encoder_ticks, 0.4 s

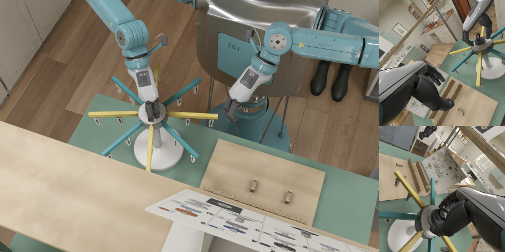R joints 138 54 -116 118 97 -53 28, 470 -174 258, 0 0 -100, 81 59 0, 46, tips 15 16 124, 21 78 125, 4 77 125. L joints 140 35 -97 118 95 -73 66, 425 70 332, 0 0 -100, -94 34 0, 50, tips 15 -14 124, 21 -80 125, 4 -79 125. Torso joints 299. Base. Camera 1098 232 1400, -46 -21 -86, -38 92 -2
3618,2667,732,3396,3154,1441,2368,46,15,16,124,21,78,125,4,77,125,3636,2447,941,3393,3127,1221,2797,50,15,-14,124,21,-80,125,4,-79,125,299,0,0,2048

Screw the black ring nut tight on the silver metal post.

3405,2644,937,3179,3479,1288,1632,46,15,16,124,21,78,125,4,77,125,3637,2447,941,3392,3128,1220,2796,50,15,-14,124,21,-80,125,4,-79,125,299,0,0,2048
